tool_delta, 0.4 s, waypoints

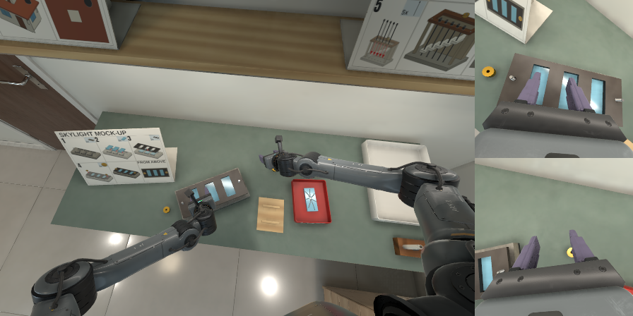R 141 844 375, -19 82 54, 94 0 33, 60. L -159 862 202, -25 74 63, 91 -4 41, 52. Base. Camera 975, 0 92 40, 100 0 0

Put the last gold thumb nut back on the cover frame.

R486517496500471500494 L519436495507473458500 B500500500
